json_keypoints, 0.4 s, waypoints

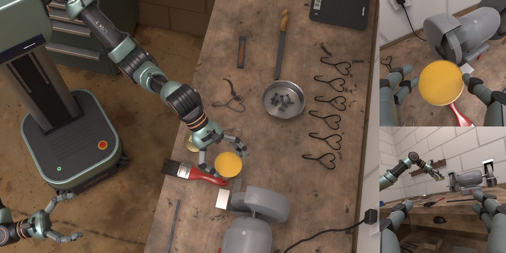R 628 -67 69, 33 90 28, 94 -30 -14, 104, tips 0 -61 145, 12 60 146, -12 59 147. L 764 394 188, 75 17 -64, 13 -99 -10, 78, tips 0 42 144, 12 -59 146, -12 -48 148. Camera 1075 105 1386, -36 20 -91, 51 86 -2
{"right": {"points": [588.9, -174.9, 35.9, 570.0, -47.9, 77.7, 687.0, -85.4, 60.8], "thumb": [0.0, -61.4, 145.3], "index": [11.5, 60.4, 146.5], "middle": [-11.5, 59.2, 146.9]}, "left": {"points": [674.0, 373.6, 265.2, 770.1, 345.3, 182.9, 757.1, 442.1, 193.0], "thumb": [0.0, 41.8, 143.7], "index": [11.5, -59.2, 146.5], "middle": [-11.5, -47.8, 147.9]}}

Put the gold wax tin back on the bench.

{"right": {"points": [588.9, -174.9, 35.8, 569.8, -47.9, 77.7, 687.1, -85.5, 60.7], "thumb": [0.0, -61.5, 144.9]}, "left": {"points": [701.6, 418.0, 216.8, 798.9, 425.6, 135.6, 764.6, 500.9, 144.2], "thumb": [0.0, 23.7, 140.1], "index": [11.5, -59.4, 146.6], "middle": [-11.5, -20.0, 144.8]}}
